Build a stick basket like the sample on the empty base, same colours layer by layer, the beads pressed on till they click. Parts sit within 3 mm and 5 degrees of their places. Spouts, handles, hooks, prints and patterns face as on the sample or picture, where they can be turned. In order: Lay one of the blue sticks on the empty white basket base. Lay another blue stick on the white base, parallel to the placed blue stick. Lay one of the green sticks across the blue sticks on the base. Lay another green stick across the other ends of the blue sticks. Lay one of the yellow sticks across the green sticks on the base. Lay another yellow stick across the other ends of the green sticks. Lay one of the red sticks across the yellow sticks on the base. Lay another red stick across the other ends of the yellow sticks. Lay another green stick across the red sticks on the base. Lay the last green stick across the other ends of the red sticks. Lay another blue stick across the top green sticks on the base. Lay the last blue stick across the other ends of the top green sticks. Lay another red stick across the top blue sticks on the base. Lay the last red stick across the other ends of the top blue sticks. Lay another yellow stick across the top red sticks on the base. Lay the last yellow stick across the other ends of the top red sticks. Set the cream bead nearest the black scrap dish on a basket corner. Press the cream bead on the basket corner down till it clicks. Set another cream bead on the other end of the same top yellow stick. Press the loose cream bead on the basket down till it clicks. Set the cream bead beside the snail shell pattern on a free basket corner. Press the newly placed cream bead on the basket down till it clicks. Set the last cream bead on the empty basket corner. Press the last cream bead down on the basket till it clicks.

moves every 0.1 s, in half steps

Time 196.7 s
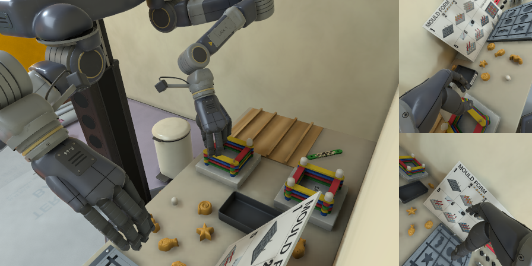C536 R462585320500600500590500457096t515488623i521606624m504606625r487607622l472604602e382581354 L497621400500600500469500595026t515474624i524433625m507433625r490460566l479461559e540547481

L431518454500566502500e487510461
L435532457500562502500e485520457
L439544461498554502500e480528450
L441552463498546500500e480534452
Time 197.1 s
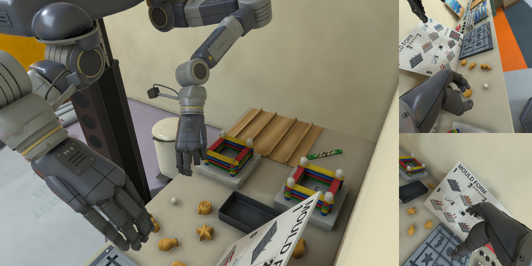C536 R462585320500600500590500457096t515488623i521606624m504606625r487607622l472604602e382580354 L484626391500600501511499599026t515474624i524433625m507432625r490460566l479461559e537550472

Re502504498 L448558468498534500500e474542450
L456566472500518500500e473548456
L469564482e478550468
L486558495e485544483
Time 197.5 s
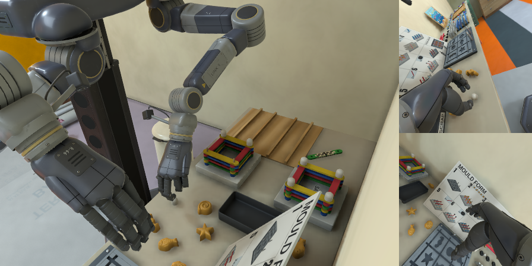C536 R462585320500600500590500457096t515488623i521606624m504606625r487607622l472604602e382581354 L473641384500600501532499595026t515474624i524433625m507432625r490460566l479461559e531560462

L496542500498500502500e492530493
L500528502e496522498
L500516502e498510498
L500510502
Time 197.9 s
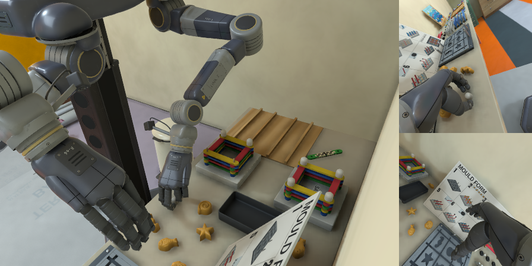C536 R462585320500600500590500457096t515488623i521606624m504606625r487607622l472604602e382581354 L472649384500600500532500595026t515474624i524433625m507432625r490460566l479461559e530565461

L500506502
hold
hold
hold
Lt500494500i500505500m500504500
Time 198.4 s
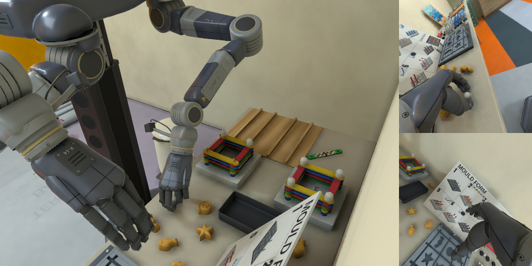C536 R462585320500600500590500457096t515488623i521606624m504606625r487607622l472604602e382581354 L472649383500600500532500595026t515474624i524433625m507432625r490460566l479461559e530566461

hold
Lt500494500i500505500m500504500
Lt500495500i500505500m500504500
Lt500495500i500505500m500504500
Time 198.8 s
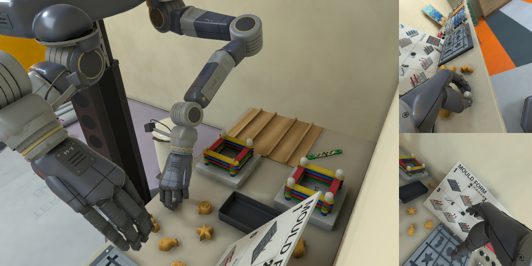C536 R462585320500600500590500457096t515488623i521606624m504606625r487607622l472604602e382581354 L472649383500600500532500595015t515468625i524438625m507437625r490460566l479461559e530566461

Lt500498500i500505500m500504500
Li499501500m499500500
Lt500498499r500500499l500500499
L498488502
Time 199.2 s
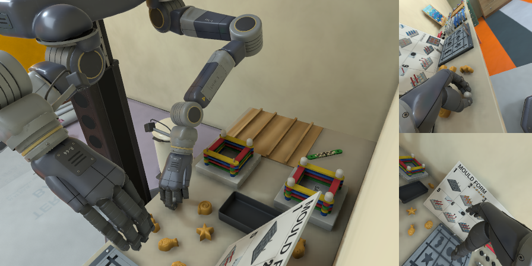C536 R462585320500600500590500457096t515488623i521606624m504606625r487607622l472604602e382581354 L472649383500600500532500595012t515467625i524440626m506438625r490460566l479461559e530566461

L498470502i500500499
L503446508
L509428517e517450519
L520420528e520438532
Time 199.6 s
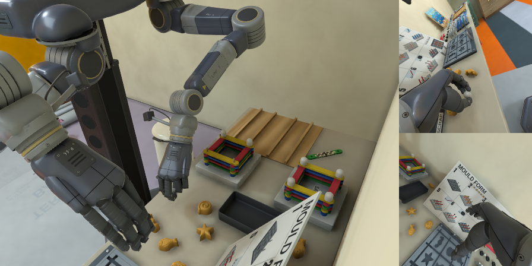C536 R462585320500600500590500457096t515488623i521606624m504606625r487607622l472604602e382581354 L473639385500600500532500595012t515466625i524439625m506438625r490460565l479461558e532559464

L529422540r500499499
L534428549
L538434553
L543448560e522458572
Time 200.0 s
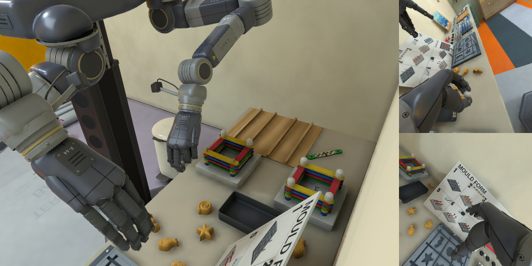C536 R462585320500600500590500457096t515488623i521606624m504606625r487607622l472604602e382581353 L481623394500600499532501595012t515466624i524439625m506438625r490459564l479461558e538547476

L551470568e522468582
L554490572e519486588
L554500572e513496587
L545510560
